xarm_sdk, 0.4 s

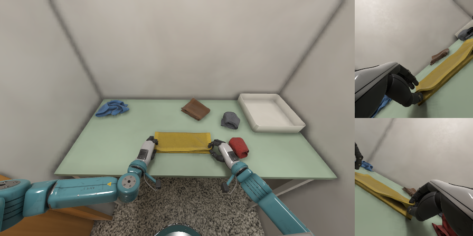R 442 -193 828, 58 35 -74, 79 -1 61, 4, tips 15 41 122, 21 62 124, 4 59 124. L 476 71 833, 59 -18 -78, -77 15 -62, 21, tips 15 -29 124, 21 -64 125, 4 -65 125. Base. Head -5 46. Camera 148 -7 1366, 69 -6 -72, -9 -100 0
right.set_servo_cartesian([442.1, -193.4, 828.3, 140.5, -16.4, 102.4])
right.set_gripper_position(38)
right.move_thumb(15.5, 41.1, 122.1)
right.move_index(20.8, 62.2, 124.0)
right.move_middle(4.2, 58.6, 124.1)
left.set_servo_cartesian([476.1, 71.1, 833.1, -141.7, -3.0, -103.3])
left.set_gripper_position(183)
left.move_thumb(15.1, -28.8, 124.1)
left.move_index(20.9, -64.3, 125.2)
left.move_middle(4.2, -64.7, 124.9)
base.move(0.0, 0.0, 0.0)
head.move(-5.0, 46.0)

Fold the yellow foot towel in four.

right.set_servo_cartesian([420.0, -193.1, 844.9, 144.8, -13.3, 102.6])
right.set_gripper_position(183)
right.move_thumb(15.5, 30.1, 124.1)
right.move_index(20.8, 63.4, 124.8)
right.move_middle(4.2, 67.1, 125.8)
left.set_servo_cartesian([453.7, 78.3, 847.5, -145.3, -3.0, -103.1])
left.set_gripper_position(185)
left.move_thumb(15.2, -28.5, 124.2)
left.move_index(20.9, -64.2, 125.2)
left.move_middle(4.3, -64.6, 124.9)
base.move(0.1, -0.1, 0.0)
